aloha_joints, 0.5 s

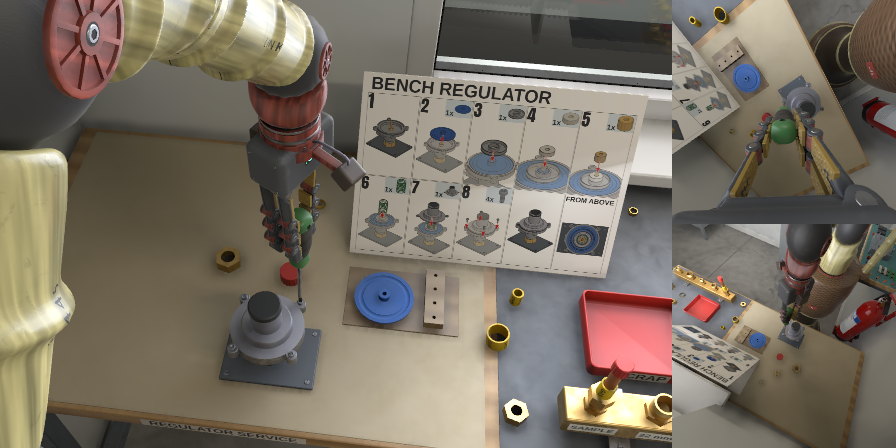R joints 12 -2 31 106 0 45 -69, 483 -98 261, 0 0 -100, -83 55 0, 30. Torso joints 253. Camera -37 -179 950, 61 4 -79, 7 -100 1
[0.218, -0.035, 0.541, 1.847, 0.008, 0.784, -1.210, 0.23, 0.253]

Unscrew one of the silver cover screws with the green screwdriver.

[0.218, -0.040, 0.547, 1.850, 0.010, 0.774, -2.404, 0.16, 0.253]
